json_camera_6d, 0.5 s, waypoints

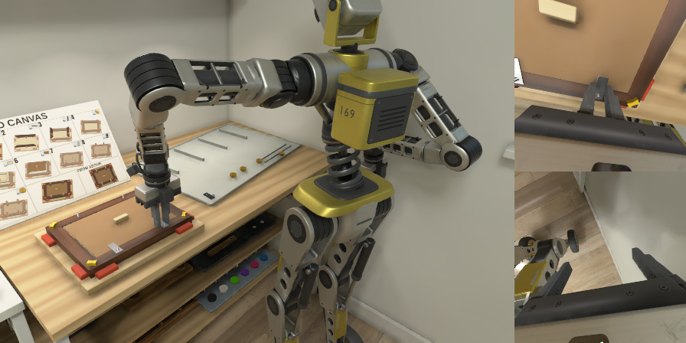R 433 58 1337, 14 83 54, 77 -43 47, 110. L -263 135 977, -4 89 46, 65 -33 69, 17. Base. Camera 637, 4 -89 -46
{"right": {"position": [0.433, 0.058, 1.337], "rotation": [-0.620, -0.350, 0.702, 0.772, -0.434, 0.465], "gripper": 0.110}, "left": {"position": [-0.263, 0.135, 0.977], "rotation": [-0.758, -0.328, 0.564, 0.652, -0.325, 0.685], "gripper": 0.017}, "base": [0.000, 0.000, 0.000]}

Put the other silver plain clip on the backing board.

{"right": {"position": [0.433, 0.058, 1.337], "rotation": [-0.620, -0.350, 0.702, 0.772, -0.434, 0.465], "gripper": 0.110}, "left": {"position": [-0.263, 0.136, 0.977], "rotation": [-0.758, -0.328, 0.564, 0.651, -0.326, 0.686], "gripper": 0.029}, "base": [0.000, 0.000, 0.000]}
